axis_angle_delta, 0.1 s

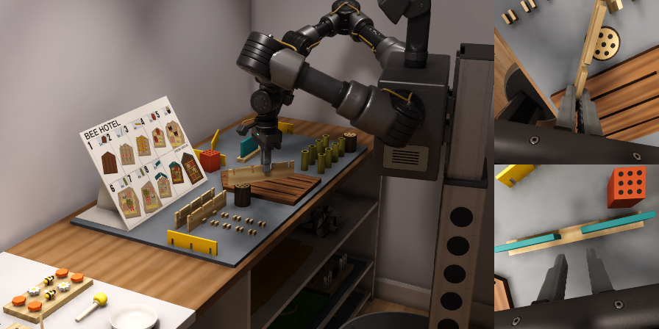R 544 -354 885, 33 -7 -94, -21 -98 0, 26. L 449 102 881, 0 0 -100, 61 -80 0, 5. Base. Camera -46 2056 1681, 25 -90 -36, -96 -27 0

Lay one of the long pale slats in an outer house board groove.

right position: 0.0 0.0 0.0
left position: -0.4 -3.8 0.2; rotation: 0.00 0.00 -1.00 9.5; gripper: 0.0
base: 0.0 0.0 0.0
